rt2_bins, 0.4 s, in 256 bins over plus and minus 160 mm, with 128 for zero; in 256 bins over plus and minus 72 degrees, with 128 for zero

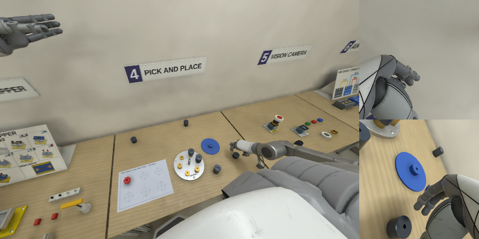R 283 -567 64, 11 -29 -95, 94 35 0, 53, tips 13 16 134, 26 85 136, 6 86 135, -11 43 71. L 694 76 713, -6 -99 9, -100 7 1, 104, tips 9 10 133, 25 -112 135, 7 -113 135, -11 -113 131. Camera 124 -42 761, 61 -35 -71, -49 -87 0

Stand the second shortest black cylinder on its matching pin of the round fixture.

0 128 128 108 128 128 128 134 129 130 128 128 126 128 128 126 128 128 128 128 128 128 128 128 128 128 0 128 128 128 128 128 128 128 128 128 128 128 128
